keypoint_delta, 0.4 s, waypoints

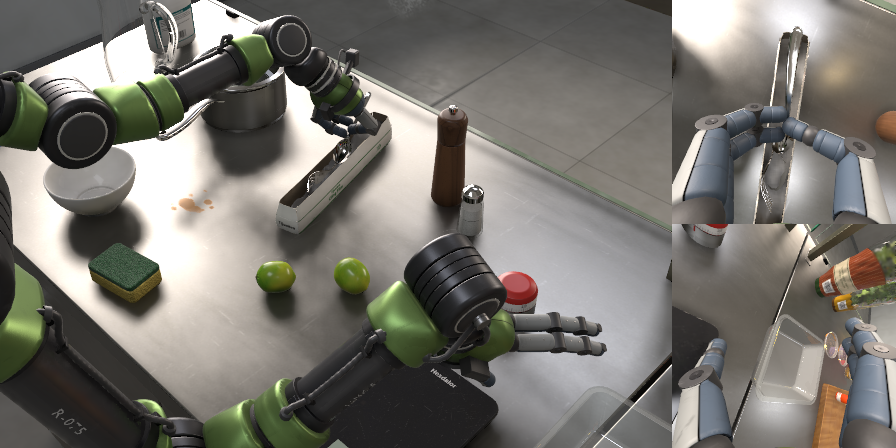R 204 766 656, 72 65 27, 70 -69 -21, 126, tips 0 -75 146, 12 74 147, -12 74 147. L -2 840 1230, 17 90 41, 88 5 -47, 0, tips 0 7 129, 12 -6 130, -12 -6 129. Camera 916, -2 65 76, 100 3 0

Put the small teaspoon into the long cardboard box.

R500500500i500500500m500500500 L499519499505500499497500503t500494496i500505497m500504498
